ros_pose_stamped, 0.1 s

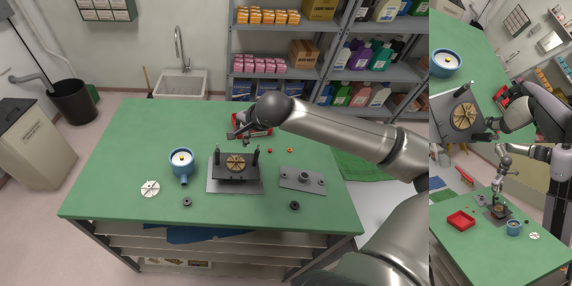R 478 -259 184, 0 -1 -100, 99 -12 0, 23, tips 13 15 105, 13 64 106, 6 37 62, -8 34 55. Base. Head -22 48. Camera 123 -31 619, 62 -25 -74, -38 -93 0
pose: {position: {x: 0.4776, y: -0.2591, z: 0.1840}, orientation: {x: 0.748, y: 0.664, z: -0.001, w: 0.004}}
gripper: {position: 0.0231}
thumb: {thumb_x: 0.0129, thumb_y: 0.0148, thumb_z: 0.1047}
index: {index_x: 0.0126, index_y: 0.0640, index_z: 0.1057}
middle: {middle_x: 0.0056, middle_y: 0.0369, middle_z: 0.0620}
ring: {ring_x: -0.0083, ring_y: 0.0337, ring_z: 0.0554}
base: {forward: 0.0000, left: 0.0000, turn_left: 0.000}
head: {pan: -0.385, tilt: 0.837}

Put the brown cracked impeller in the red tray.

pose: {position: {x: 0.4764, y: -0.2508, z: 0.1343}, orientation: {x: 0.757, y: 0.654, z: 0.003, w: 0.001}}
gripper: {position: 0.0229}
thumb: {thumb_x: 0.0130, thumb_y: 0.0149, thumb_z: 0.1047}
index: {index_x: 0.0127, index_y: 0.0641, index_z: 0.1056}
middle: {middle_x: 0.0056, middle_y: 0.0369, middle_z: 0.0621}
ring: {ring_x: -0.0083, ring_y: 0.0337, ring_z: 0.0555}
base: {forward: -0.0001, left: 0.0001, turn_left: 0.000}
